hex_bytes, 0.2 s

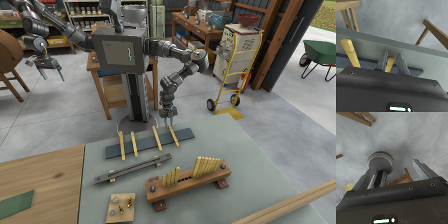R -697 499 841, 0 100 0, -100 0 9, 110. L 26 748 690, 9 96 -28, 95 0 30, 26. Base. Camera 769, 2 67 74, 100 -3 0

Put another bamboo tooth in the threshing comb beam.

800800800800800800000800800800800800800FFF800800800
